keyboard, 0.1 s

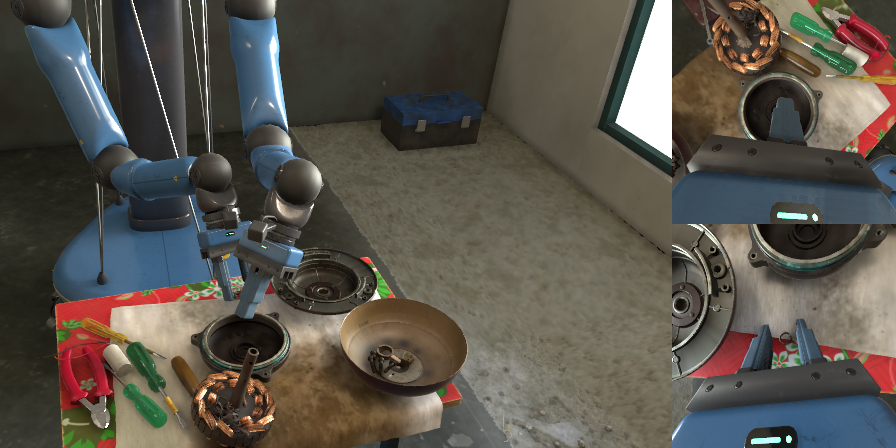R -112 813 1012, 30 82 -49, -85 0 -52, 35. L -86 734 868, -32 82 -48, -83 0 55, 0. Camera 834, 4 54 84, 100 -8 0

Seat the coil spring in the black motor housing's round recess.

-
